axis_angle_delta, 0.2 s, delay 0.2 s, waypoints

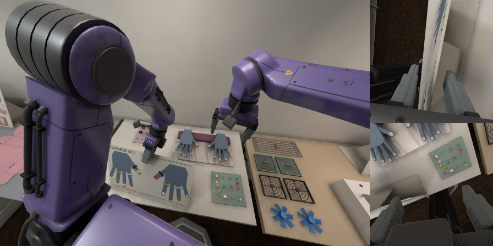R 425 -1 374, 0 0 -100, 0 -100 0, 94. L 303 287 205, -53 19 -83, 85 14 -51, 40. Base. Camera 124 32 706, 63 27 -73, 40 -92 0

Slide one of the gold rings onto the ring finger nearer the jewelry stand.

right position: 0.0 0.0 0.0
left position: 0.4 -0.1 0.6; rotation: 0.65 0.01 0.76 0.2
base: 0.1 0.0 0.0
